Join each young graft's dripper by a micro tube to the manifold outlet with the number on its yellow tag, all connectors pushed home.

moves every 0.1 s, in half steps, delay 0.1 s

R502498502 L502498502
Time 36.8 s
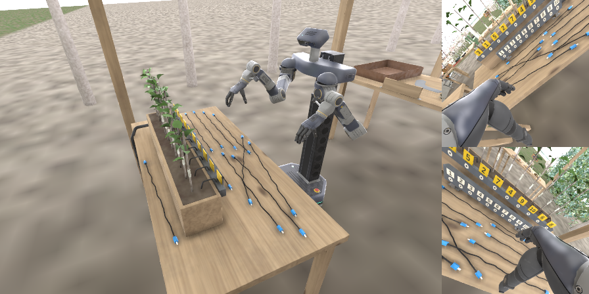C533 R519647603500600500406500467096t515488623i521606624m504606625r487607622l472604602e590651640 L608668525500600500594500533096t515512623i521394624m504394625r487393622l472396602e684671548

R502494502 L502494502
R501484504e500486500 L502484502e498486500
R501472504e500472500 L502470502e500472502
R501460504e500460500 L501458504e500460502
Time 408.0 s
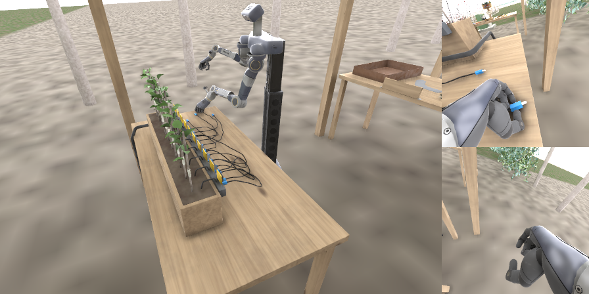C533 R450657840493596471403500525016t517525606i517569607m507544574r490540566l479539560e550636832 L443713724475592530576500565007t518470606i518439608m506456574r491460566l479461559e526670664

Lt499500500i499500500
L502500498t500496498i500504497m500500499r499500499l500500499
L504490499t501491496i502508495m500500497r499500497l500500497
L503476496502496498500t501488495i502512494
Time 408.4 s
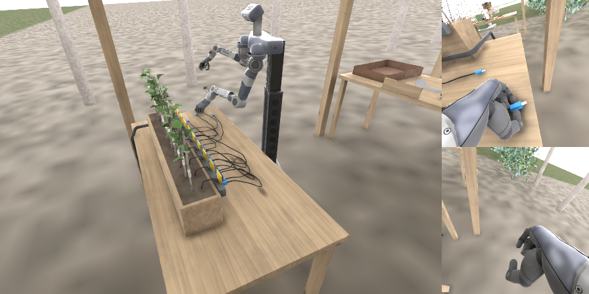C533 R450658840493596471403500525016t517525606i517569607m507544574r490540566l479539560e550636832 L443713724475592529576500565004t518468605i518441607m506456573r490460565l479461558e526670664

L503458494506490499500t501494497i501507497m500500497r500500497l501499497
L503442493507484497500t501495498i501504499m500500497r500500497l501499498
L504432480509480498500m500500497l501499498
L503430464511478496500i501505499m500500497r500500497l500500498
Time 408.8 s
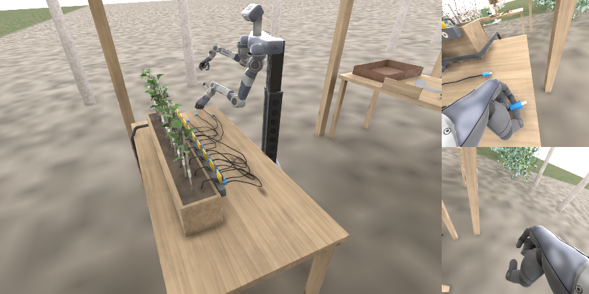C533 R450657840493596471403500525016t517525606i517569607m507544574r490540566l479539560e550636832 L443701722473591531568495573003t518467606i519442607m506456569r490460561l479460555e525669665

L507434444511476496500t500495497i501506498m500500497l500500498
L506434428511476496500t500494497i501507497m500500497r500499497l500500498
L508438416511476496500t500493496i501509496m500500497l500499498
L507440410511474496500t500491495i501510495m500500497r500499498l500499498e502502480
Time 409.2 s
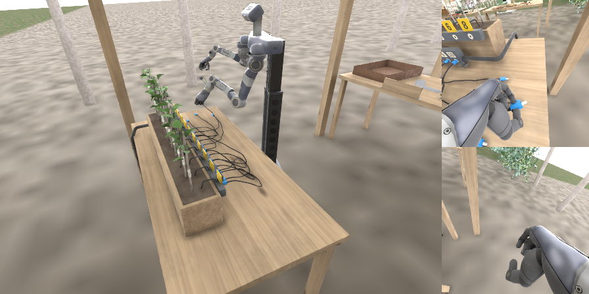C533 R450657839493596471403500524016t517525606i517569607m507544574r490540566l479539560e550636832 L444685705469589534552485584003t518467606i518442607m506456565r490459558l478459552e526670662

L508444408511474496500t501490494i502511494m500499498r500499499
L508446408511474496500t501488494i502512494m500499498r500499499l500499499
L510456406511476494500
L509468402511476496500i502511494r500499499
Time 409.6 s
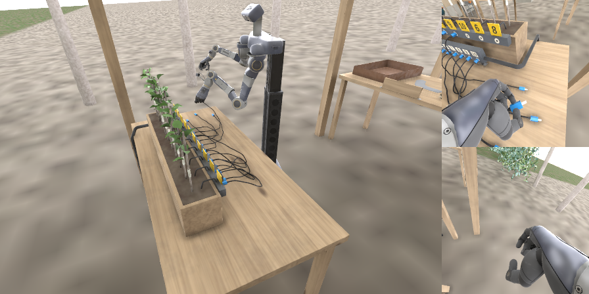C533 R450657840493596471403500524016t517525606i517569607m507544574r490540566l479539560e550636832 L445675684465587536534476591003t518467606i518442607m506455563r490458556l478458551e527670659

L510482398511476496500t501490494i502510495r500499499
L508490394511474496500t500494496i501506497
L508496394511474496500t500496497i501504498r499499499
L509500392509476496500
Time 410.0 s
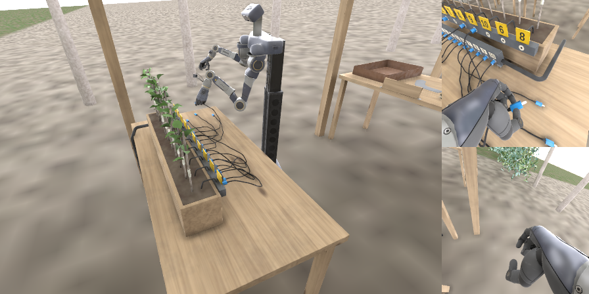C533 R450657839493596471403500525016t517525606i517569607m507544574r490540566l479539560e550636832 L447673661461585536515467593003t518467606i518441608m506455563r490457556l478458551e529671655

L509502392509476496500i501505498
L509502392511474496500e497496475
L509502392511474496500
L509500392511474496500
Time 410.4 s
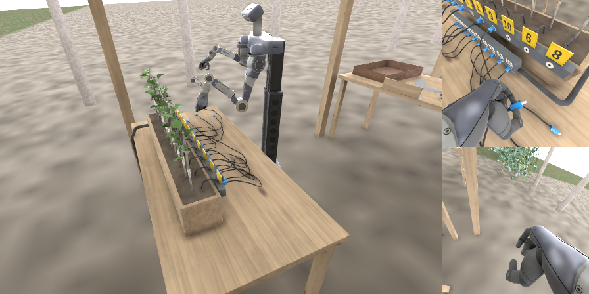C533 R450657839493596471403500525016t517525606i517569607m507544574r490540566l479539560e550636832 L448673637457583536496459591003t518466606i518441608m506455563r489457555l478458551e529670651

L511502392511476496500
L511502392511476496500
L509502392511474496500
L508500396511476496500
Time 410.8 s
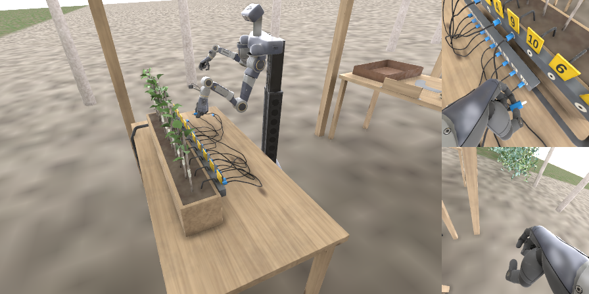C533 R450657840493596471403500525016t517525606i517569607m507544574r490540566l479539560e550636832 L449674614453581535478451585003t518466606i518441608m506455563r489457555l478458551e525668645

L503502403509478496500
L494504413507480497500
L485504432504486499500i501507497
L477504451502490498500t500494496i501508496
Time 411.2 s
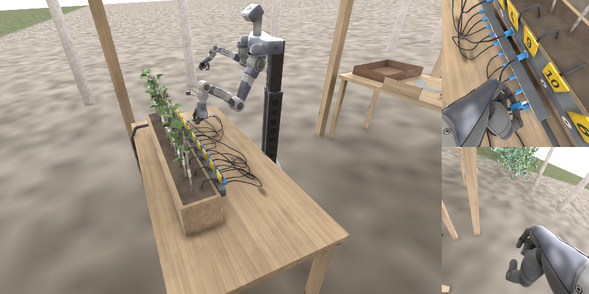C533 R450657839493596471403500525016t517525606i517569607m507544574r490540566l479539560e550636832 L447675597451580533467447578003t518466606i518441608m506455563r489457555l478458551e519662638

L477504471t501493496i502509496
L483504484t500496498i501506498e491488486
L491502494
hold
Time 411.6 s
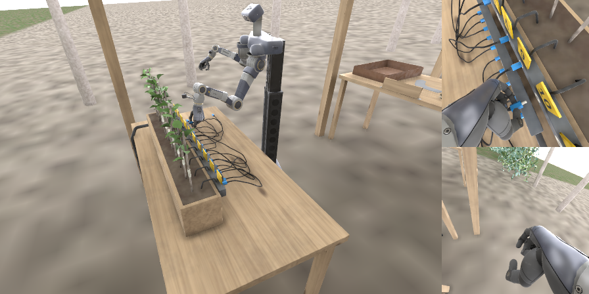C533 R450657839493596471403500525016t517525606i517569607m507544574r490540566l479539560e550636832 L443676594451581532465448578003t518467606i518441608m506455563r489457555l478458551e516660635

Lt500496497
hold
hold
L494498497500502500500
